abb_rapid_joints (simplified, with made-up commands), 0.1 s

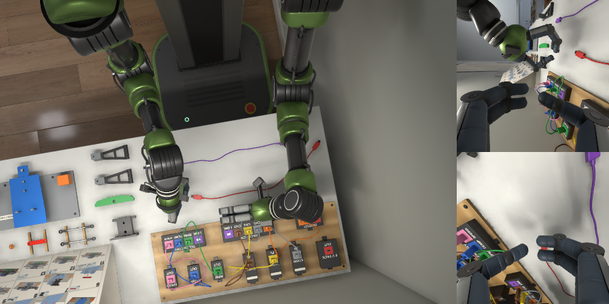R joints -13 -6 131 -18 -81 -148, 473 -156 45, 15 11 -98, -93 36 -11, 11, tips 0 -15 129, 12 13 130, -12 13 130. L joints -9 17 105 37 -110 -67, 530 -48 140, -2 -97 -26, 5 26 -97, 14, tips 0 16 130, 12 -15 131, -12 -15 131. Torso joints 546. Base. Camera 461 -22 1401, -7 2 -100, 18 98 0
T_ROB_R: MoveAbsJ [-12.9,-6.3,131.4,-17.8,-81.4,-147.6], v10, fine, tool0;
T_ROB_R: g_MoveTo 11.4;
T_ROB_R: Set_thumb [0.0,-15.2,129.1];
T_ROB_R: Set_index [11.5,13.5,130.0];
T_ROB_R: Set_middle [-11.5,13.2,130.0];
T_ROB_L: MoveAbsJ [-9.0,16.6,105.1,36.9,-109.7,-67.3], v10, fine, tool0;
T_ROB_L: g_MoveTo 13.8;
T_ROB_L: Set_thumb [0.0,16.1,129.6];
T_ROB_L: Set_index [11.5,-14.6,130.6];
T_ROB_L: Set_middle [-11.5,-15.0,130.6];
Set_torso [545.9];
Set_base [0.0,0.0,0.0];

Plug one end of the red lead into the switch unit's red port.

T_ROB_R: MoveAbsJ [-17.1,-3.1,128.8,-21.2,-86.4,-147.0], v200, fine, tool0;
T_ROB_R: g_MoveTo 20.7;
T_ROB_R: Set_thumb [0.0,-19.7,129.6];
T_ROB_R: Set_index [11.5,18.0,130.4];
T_ROB_R: Set_middle [-11.5,18.1,130.4];
T_ROB_L: g_MoveTo 14.2;
T_ROB_L: Set_thumb [0.0,16.3,129.7];
T_ROB_L: Set_index [11.5,-14.7,130.3];
T_ROB_L: Set_middle [-11.5,-14.4,130.2];
Set_base [0.0,-0.1,0.0];
